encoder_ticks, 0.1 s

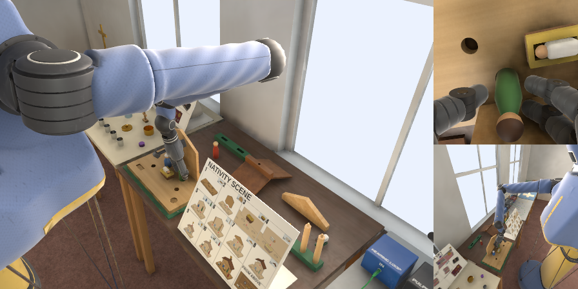R joints 82 14 -123 108 -64 -29 123, 595 -4 73, 18 -7 -98, 48 88 3, 39, tips 0 -32 177, 15 30 178, -15 30 178. Torso joints 918. Base. Camera -199 -813 1048, 63 50 -60, 61 -79 -1
2978,2205,651,3280,1323,1723,3442,39,0,-32,177,15,30,178,-15,30,178,918,0,0,2048

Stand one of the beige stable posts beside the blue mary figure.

2978,2205,651,3279,1323,1724,3442,43,0,-33,177,15,31,178,-15,33,178,918,0,0,2048
